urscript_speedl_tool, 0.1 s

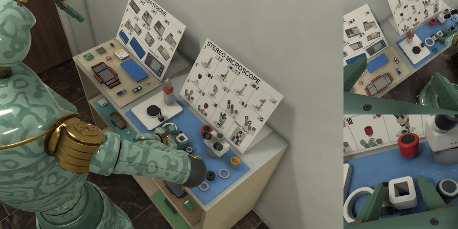R 42 1083 704, 65 57 50, 61 0 -79, 56. L -304 642 965, 61 80 4, -13 14 -98, 110. Base. Camera 1139, 0 80 61, 100 0 0

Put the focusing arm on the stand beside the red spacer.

speedl(in_tool([0.000, 0.000, 0.000, 0.01, -0.03, 0.02]), a=5) # right
rq_move(126) # right
speedl(in_tool([0.000, 0.000, 0.000, 0.00, 0.00, 0.00]), a=5) # left
rq_move(0) # left
set_base([0.000, 0.000, 0.00])
